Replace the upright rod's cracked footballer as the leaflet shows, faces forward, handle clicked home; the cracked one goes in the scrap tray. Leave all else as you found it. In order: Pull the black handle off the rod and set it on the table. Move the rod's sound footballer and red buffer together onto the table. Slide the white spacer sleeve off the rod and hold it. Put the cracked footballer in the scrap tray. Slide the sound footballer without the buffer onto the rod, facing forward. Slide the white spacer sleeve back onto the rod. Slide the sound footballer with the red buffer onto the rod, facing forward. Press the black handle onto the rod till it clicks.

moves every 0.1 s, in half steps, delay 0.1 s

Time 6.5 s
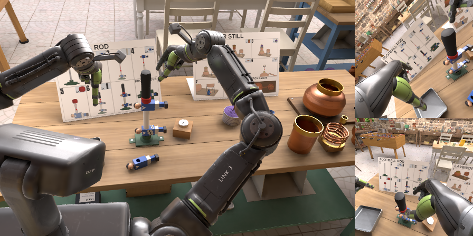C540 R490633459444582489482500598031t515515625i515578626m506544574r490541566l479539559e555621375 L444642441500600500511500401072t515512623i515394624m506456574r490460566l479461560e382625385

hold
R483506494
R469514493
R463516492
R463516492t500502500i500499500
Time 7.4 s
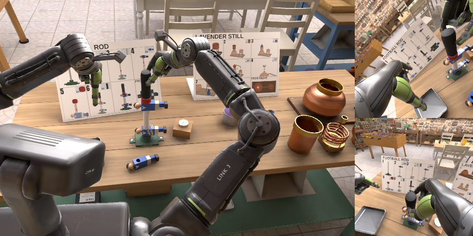C540 R480639457444582489482500598023t515520624i515574625m506543574r490540566l479539559e553620376 L444643441500600500511500401072t515512623i515394624m506456574r490460566l479461560e382625385

R498498498
Rt500503500i500501500l500500501
Rt500504500i499500500
Rt500504500r500500499
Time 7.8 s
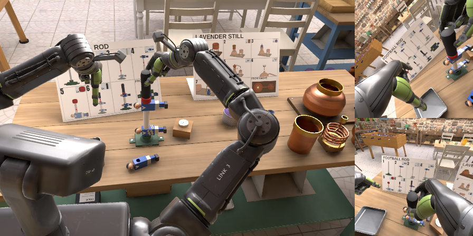C540 R480639457444582489482500598021t515523624i515574625m506543575r490540567l479539560e553620376 L444643441500600500511500401072t515512623i515394624m506456574r490460566l479461560e382625385

Rt500504500
hold
Rt500499500i501499500
Rt500508498i501490498m500500498r500500499l500500498
Rt502520494i503478495m500500497r500500497l501500497
Rt503532488i504468489m500500497
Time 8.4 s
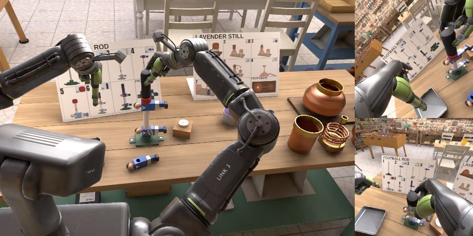C540 R479639456444582489482500598016t515526624i515571625m506543573r490540565l478539559e553620376 L444643441500600500511500401072t515512623i515394624m506456574r490460566l479461560e382625385

Rt504534486i505468487m500500497r500500497l501501497
Rt504535486i506467487m500500497r500500497
Rm500500497l500500498
Rm500500497r500500497l500500498
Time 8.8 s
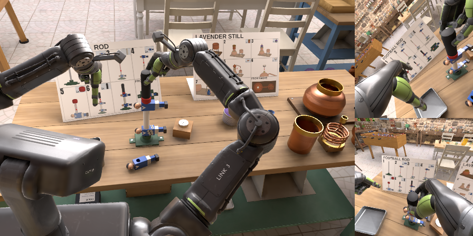C540 R479639456444582489481500598014t515528624i515569625m506543569r490540561l479540555e553620376 L444643441500600500511500401072t515512623i515394624m506456574r490460566l479461560e382625385

Rm500500497l500500498
Rm500500497r500501497l500501498
R498494498
R498488498m500501498l500501498
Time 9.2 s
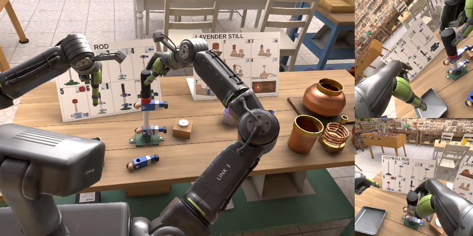C540 R480639456444582489482500598014t516528624i516569625m506543565r491541558l479541553e553620376 L444643441500600500511500401072t515512623i515394624m506456574r490460566l479461560e382625385

R498482498m500501498r499501499
R498474498
R498468496
R498476496t504535485m500501499r500501499l500501499
